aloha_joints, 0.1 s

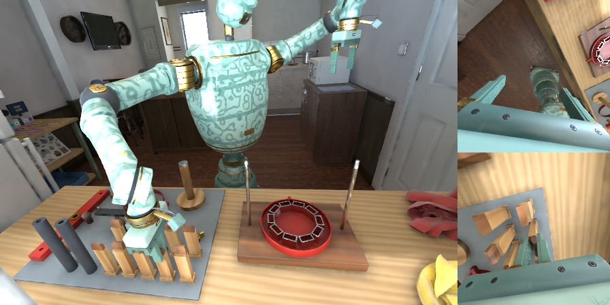R joints 90 73 -111 77 -106 77 -65, 433 -544 108, 0 1 -100, 72 -70 -1, 13. L joints 138 53 -109 111 158 -118 95, 398 256 427, 0 0 -100, 0 -100 0, 110. Torso joints 377. Base. Camera 819 -569 543, -74 49 -47, 59 80 -9
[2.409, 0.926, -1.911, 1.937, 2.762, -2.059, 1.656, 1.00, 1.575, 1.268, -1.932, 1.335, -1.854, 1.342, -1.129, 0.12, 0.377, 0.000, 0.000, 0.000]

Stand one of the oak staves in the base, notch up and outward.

[2.410, 0.928, -1.911, 1.939, 2.763, -2.060, 1.656, 1.00, 1.626, 1.293, -1.926, 1.374, -1.893, 1.408, -1.137, 0.00, 0.377, 0.000, 0.000, 0.000]
